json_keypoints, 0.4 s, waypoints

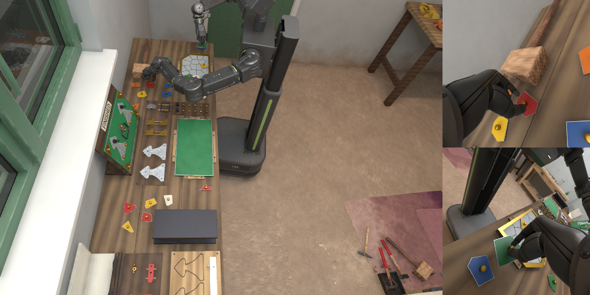R 362 -265 77, 0 0 -100, -43 90 0, 1, tips 13 29 105, 13 48 106, 6 37 54, -8 36 48, -18 35 44. L 613 116 43, -1 -1 -100, -93 37 0, 10, tips 12 -23 104, 12 -56 105, 5 -36 62, -8 -34 55, -18 -33 50. Base. Camera 206 1384 1251, -4 -58 -81, -99 -10 11
{"right": {"points": [361.8, -265.2, 197.4, 366.4, -274.5, 77.4, 357.4, -255.5, 77.4], "thumb": [12.7, 28.8, 104.8], "index": [13.4, 47.5, 105.6], "middle": [5.7, 37.2, 54.3], "ring": [-8.3, 35.9, 48.0], "little": [-17.9, 35.1, 43.8]}, "left": {"points": [613.9, 117.1, 163.2, 599.0, 122.0, 43.3, 627.1, 110.7, 43.1], "thumb": [12.3, -23.1, 104.4], "index": [12.5, -55.5, 105.1], "middle": [5.5, -36.3, 61.8], "ring": [-8.2, -34.0, 55.3], "little": [-17.9, -32.6, 49.9]}, "base": [0.0, 0.0, 0.000]}

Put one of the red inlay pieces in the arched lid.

{"right": {"points": [361.6, -265.1, 197.5, 366.0, -274.1, 77.5, 357.4, -256.0, 77.5], "thumb": [12.3, 38.7, 101.8], "index": [15.2, 38.3, 102.9], "middle": [5.7, 37.1, 54.9], "ring": [-8.4, 36.1, 47.8], "little": [-17.6, 35.1, 43.7]}, "left": {"points": [617.5, 118.1, 138.8, 603.6, 123.2, 18.7, 631.9, 112.6, 18.8], "thumb": [12.5, -23.8, 104.6], "index": [12.2, -55.8, 105.0], "middle": [5.4, -36.6, 62.0], "ring": [-8.2, -33.9, 54.7], "little": [-17.7, -32.6, 50.0]}}
